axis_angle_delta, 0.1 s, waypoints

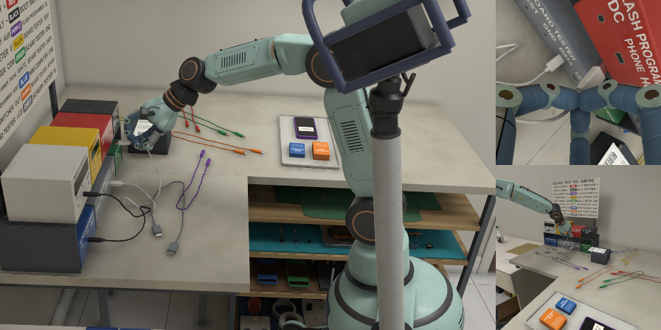R 596 -1 1003, 62 24 -75, 64 -70 30, 0, tips 0 -7 133, 6 4 131, -7 6 133. Base. Camera -29 1102 1683, 24 -83 -51, -95 -31 6

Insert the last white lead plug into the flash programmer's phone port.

position: 0.7 0.2 0.2; rotation: 0.11 -0.94 -0.32 5.7; thumb: 0.0 0.7 -0.5; index: -0.7 -0.4 -0.5; middle: 0.8 -0.7 -0.8
base: 0.0 0.0 0.0
